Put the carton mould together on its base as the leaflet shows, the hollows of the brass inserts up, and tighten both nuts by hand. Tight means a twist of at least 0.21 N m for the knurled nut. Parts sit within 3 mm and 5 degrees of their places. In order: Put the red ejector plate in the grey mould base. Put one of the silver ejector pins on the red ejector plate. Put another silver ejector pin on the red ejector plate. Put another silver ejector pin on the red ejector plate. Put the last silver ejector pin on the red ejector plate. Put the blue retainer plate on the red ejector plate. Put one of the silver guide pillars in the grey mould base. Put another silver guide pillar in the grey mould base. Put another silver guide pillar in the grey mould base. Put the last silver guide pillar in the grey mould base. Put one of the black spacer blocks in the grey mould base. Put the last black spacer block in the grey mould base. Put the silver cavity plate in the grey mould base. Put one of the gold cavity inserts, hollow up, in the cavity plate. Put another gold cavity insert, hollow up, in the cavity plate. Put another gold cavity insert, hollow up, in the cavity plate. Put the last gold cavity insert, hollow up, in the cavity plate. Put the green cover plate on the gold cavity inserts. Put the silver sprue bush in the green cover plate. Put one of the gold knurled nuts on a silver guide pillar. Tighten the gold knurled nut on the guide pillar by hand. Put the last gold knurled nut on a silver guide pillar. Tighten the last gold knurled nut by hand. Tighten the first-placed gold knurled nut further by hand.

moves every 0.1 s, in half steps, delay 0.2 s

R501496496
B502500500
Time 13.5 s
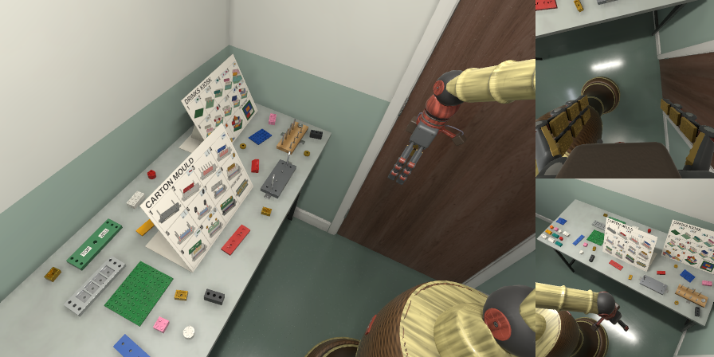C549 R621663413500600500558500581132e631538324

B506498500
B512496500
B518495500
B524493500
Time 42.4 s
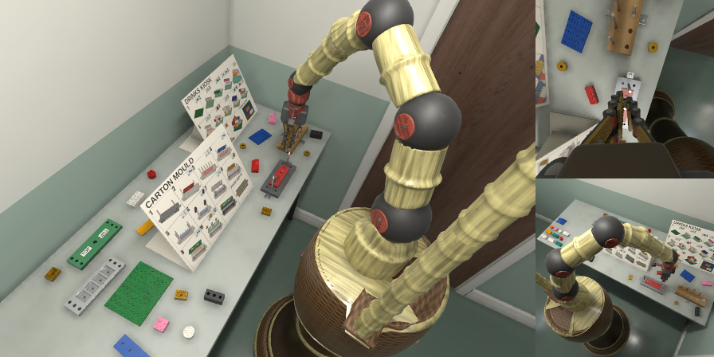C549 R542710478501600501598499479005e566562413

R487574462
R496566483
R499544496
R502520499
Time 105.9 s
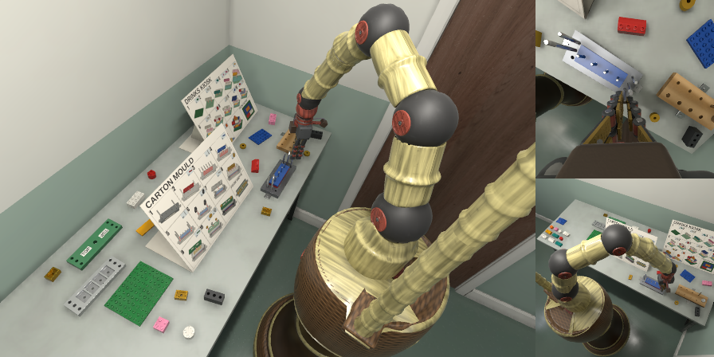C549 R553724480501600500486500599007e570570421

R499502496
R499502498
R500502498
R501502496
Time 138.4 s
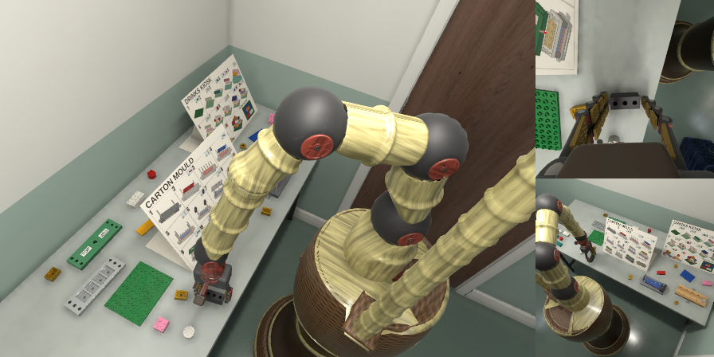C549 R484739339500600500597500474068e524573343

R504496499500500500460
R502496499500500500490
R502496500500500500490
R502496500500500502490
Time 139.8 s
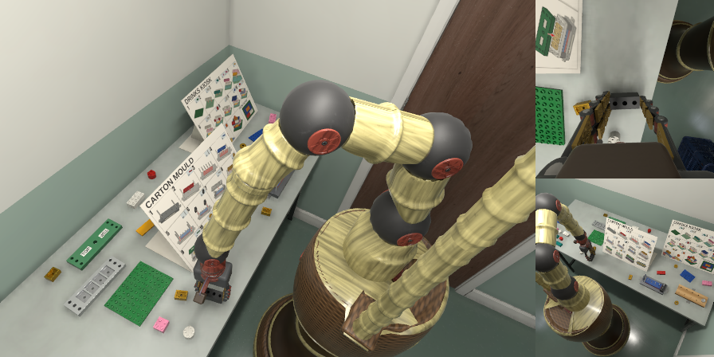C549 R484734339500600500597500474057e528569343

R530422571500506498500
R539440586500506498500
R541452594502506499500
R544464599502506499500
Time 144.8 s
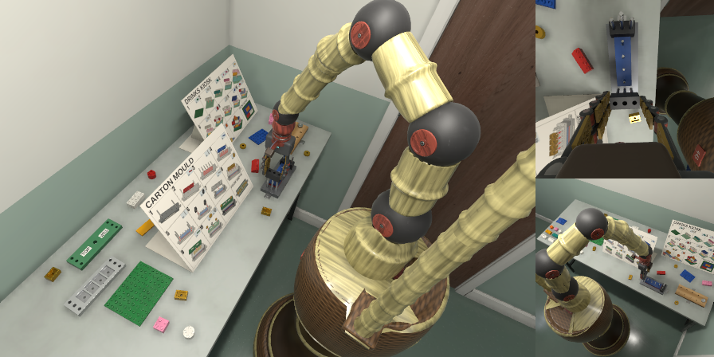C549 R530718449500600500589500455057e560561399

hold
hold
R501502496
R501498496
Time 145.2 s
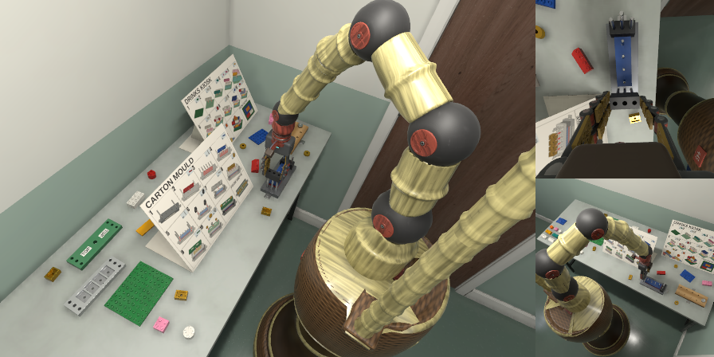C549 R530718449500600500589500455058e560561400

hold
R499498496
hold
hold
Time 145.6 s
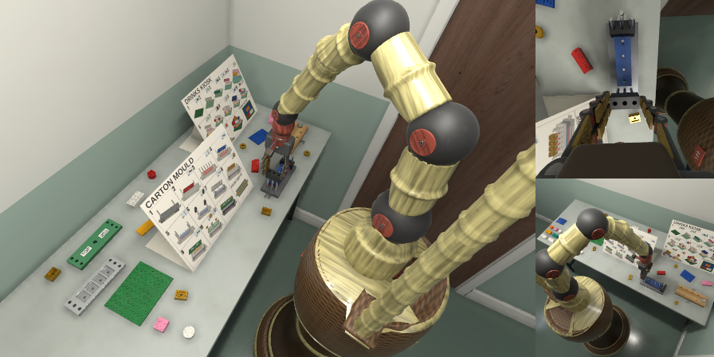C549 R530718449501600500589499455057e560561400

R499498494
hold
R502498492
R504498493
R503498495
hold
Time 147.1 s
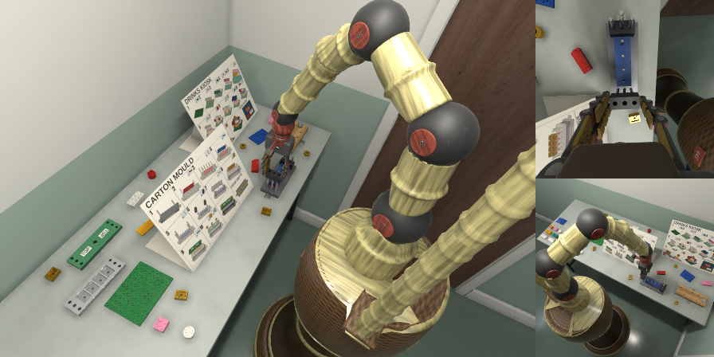C549 R530718449501600500589499455057e560561400

hold
hold
R501500496
R501494496
R501492494
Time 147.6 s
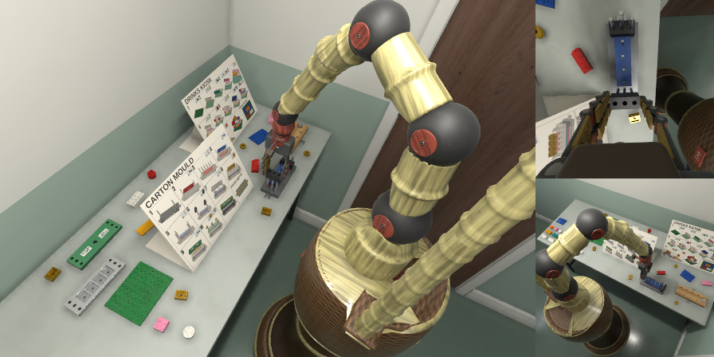C549 R530718449501600500589499455058e560561400

hold
hold
R501496494
R499500494
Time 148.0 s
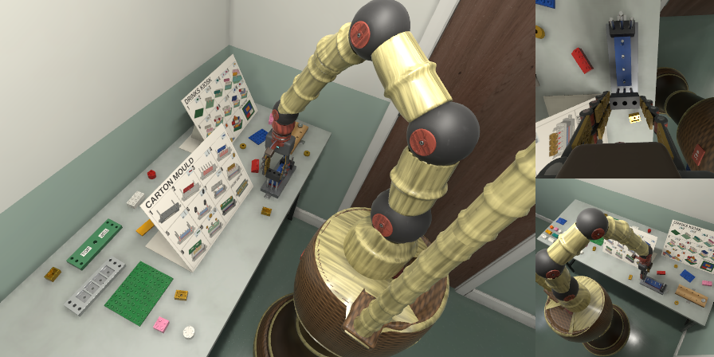C549 R530718449500600500589500455057e560561399

R499502496
R499504494
R501504494
R501506494
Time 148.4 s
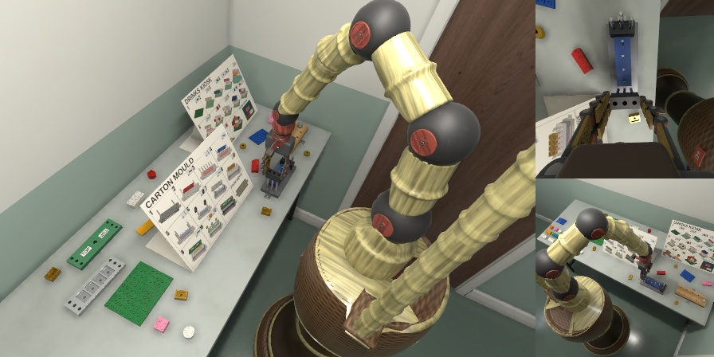C549 R530718449500600500589500455057e560561400

R501508494
hold
hold
R501502494
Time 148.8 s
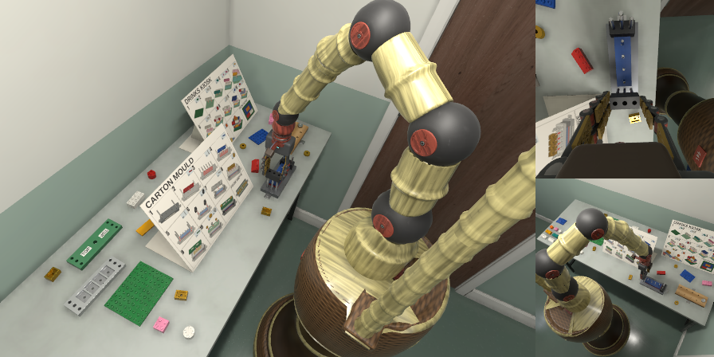C549 R530718448500600500589500455058e560561400

R501496494
R501492496
R500492498
hold
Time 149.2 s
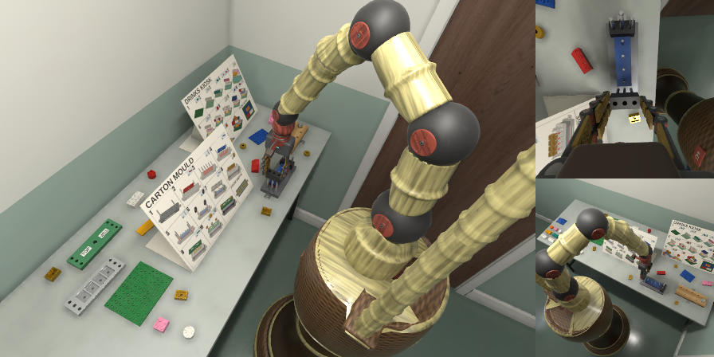C549 R530718449500600500589500455057e560561400

R501496496
R501500496
R500502498
R500504498
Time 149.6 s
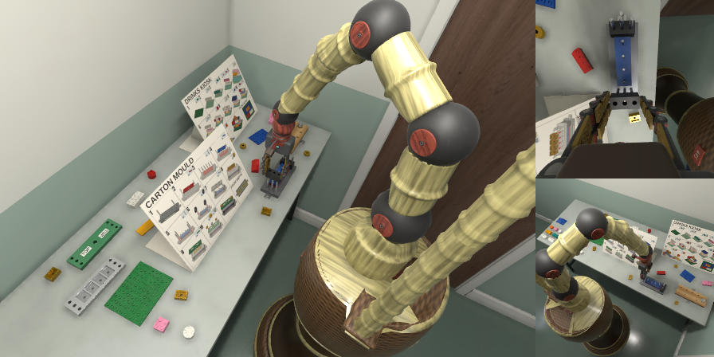C549 R530718449500600500589500455057e560561399

R500504498
R500506498
R500508498
hold
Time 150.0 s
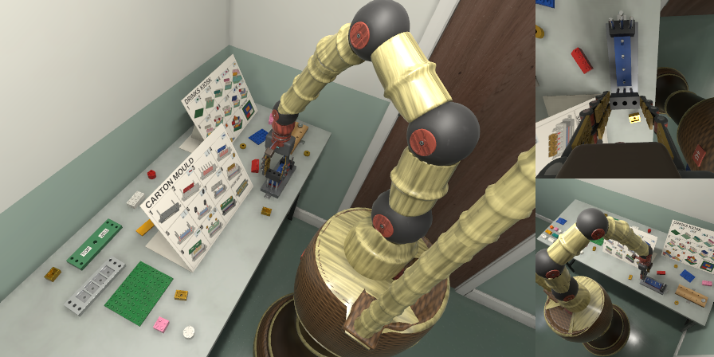C549 R530718449500600500589499455058e560561400

hold
R500504498
R501500496500500502500
R501498496
R501498494
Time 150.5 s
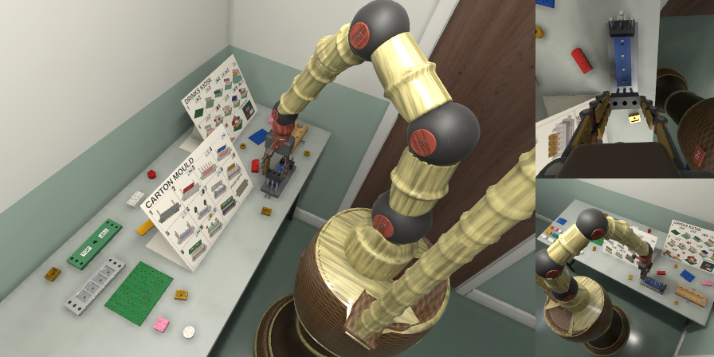C549 R530718449501600499589499455057e559561400

R503498497
hold
R502498499
Re498512501
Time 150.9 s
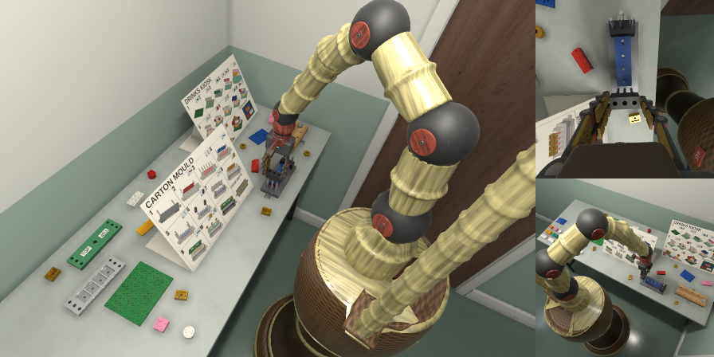C549 R530718449500600500589500455057e560561400

R500500500
hold
R498500500
R497500497
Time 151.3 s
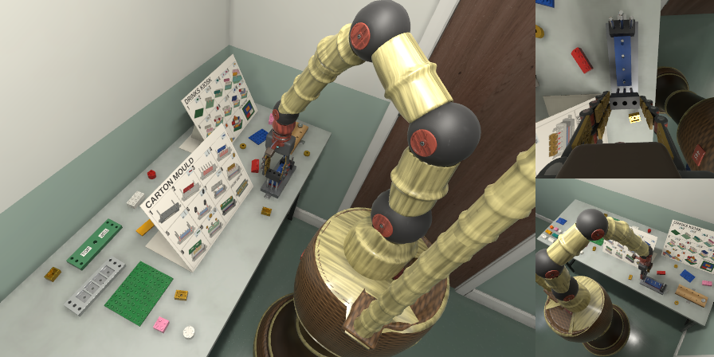C549 R530718449500600499589500455057e560561400

hold
R499500496
R501500494
hold
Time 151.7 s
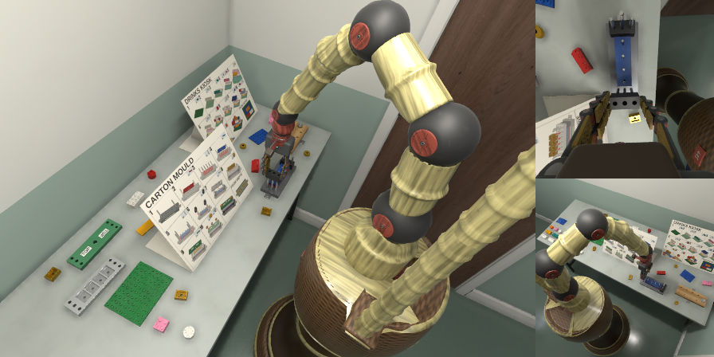C549 R530718449500600499589499455057e560561400

R501500496
R501502496
R501506496
R501508496
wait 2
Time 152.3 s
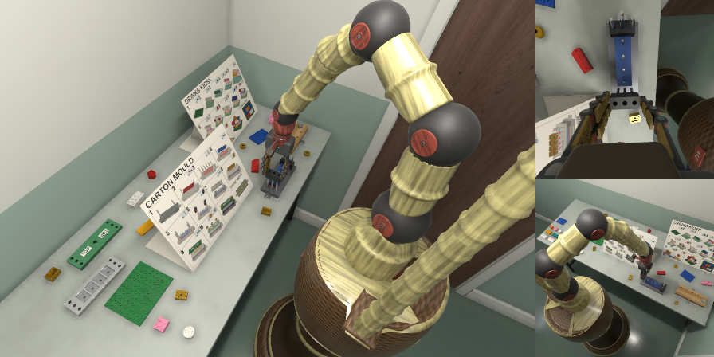C549 R530718449500600500589500455058e560561400

R501502496
R501496496
R501494496
R501492494
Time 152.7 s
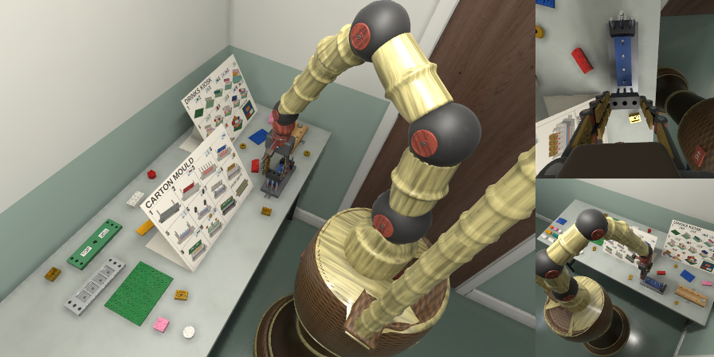C549 R530718449500600500589500455057e560561400

hold
R499496494
R499500494
R499504494
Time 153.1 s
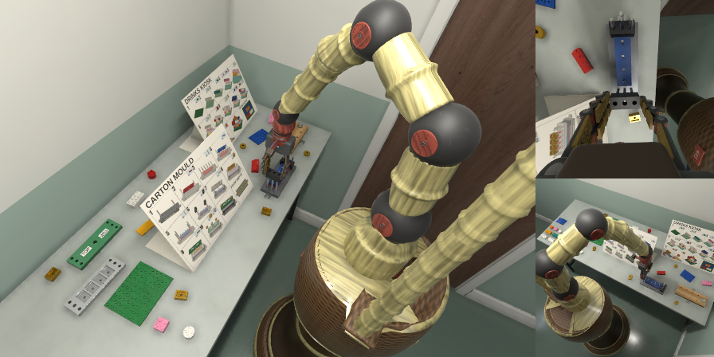C549 R530717449500600500589500455057e560561399

R499504494
R499504494
R499506494
R499508494
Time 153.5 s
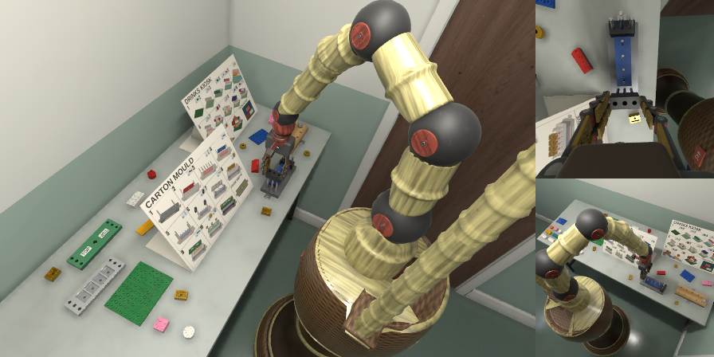C549 R530718449500600500589500455057e560561399

hold
hold
R501504496
R501500496
hold
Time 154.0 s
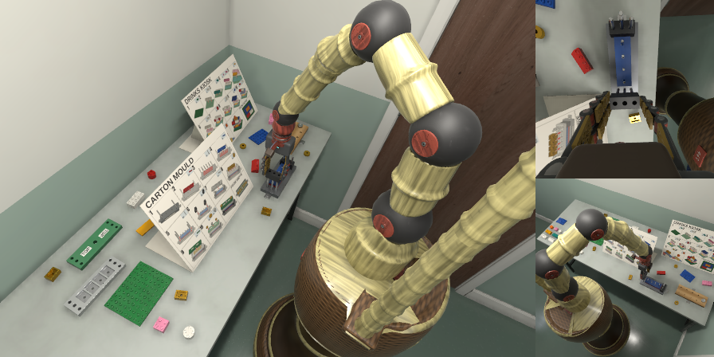C549 R530718449500600500589500455058e560561399

hold
R500500498
hold
R502500499
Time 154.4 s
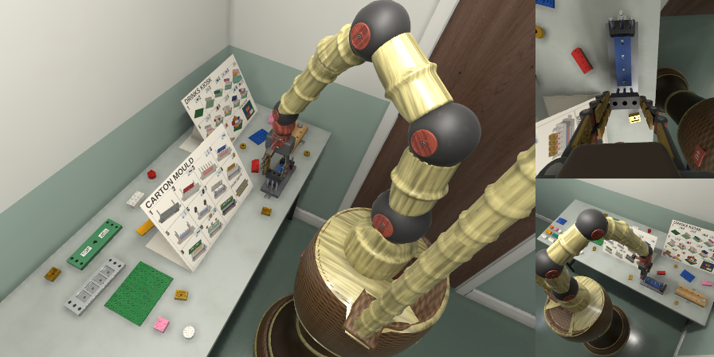C549 R530718449500600500589500455057e560561399

hold
hold
R500502498
R500506498
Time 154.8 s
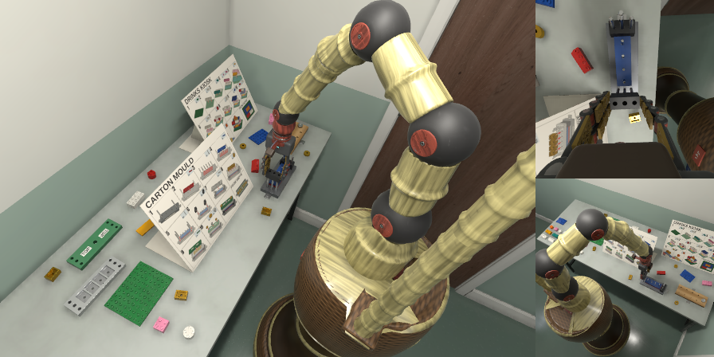C549 R530718449500600499589500455057e560561400

R500508498
hold
hold
R500502498
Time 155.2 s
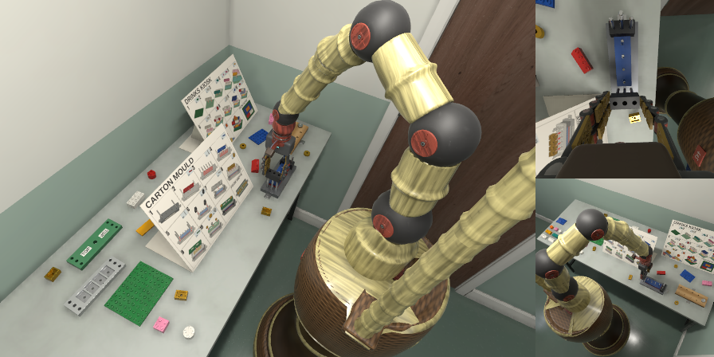C549 R530718449500600499589500455058e560561400

R500496498
R502494499
R502492499
hold
hold
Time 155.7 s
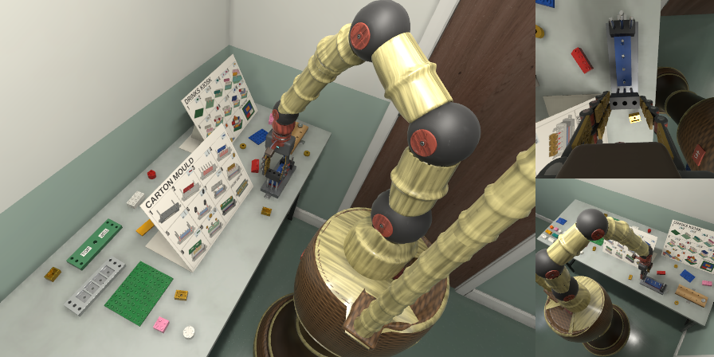C549 R530718449500600499589500455057e560561400

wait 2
R500498498
hold
R502500499
R502502499
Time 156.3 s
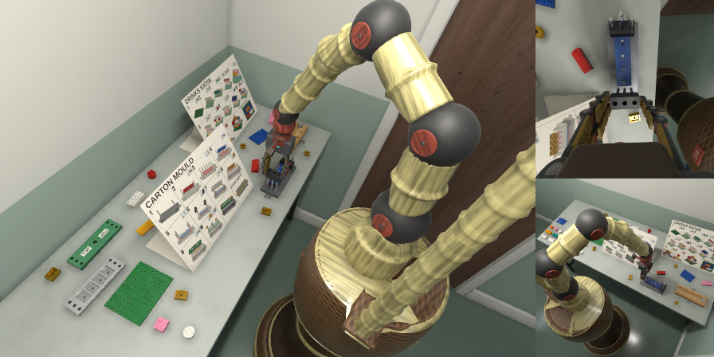C549 R530718449500600499589500455057e560561399

R500504498
R500502498
R500502498
hold
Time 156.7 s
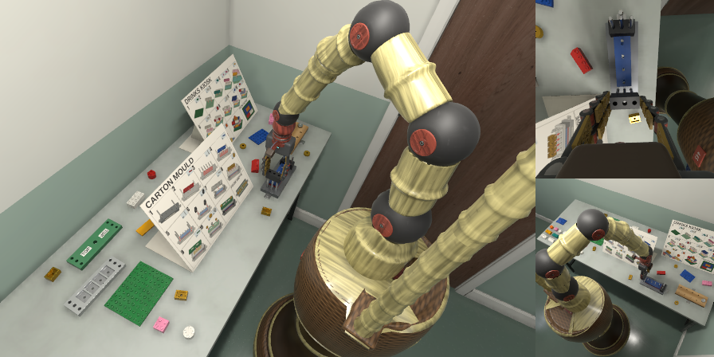C549 R530719449500600499589500455057e560562400

R500500498
hold
hold
hold
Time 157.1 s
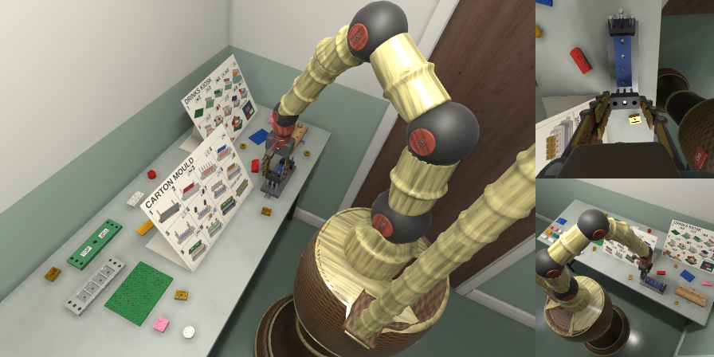C549 R530720449500600499589500455057e560562400

R501508496
R501522496
R501532496
R501536496500500500500
R501536496
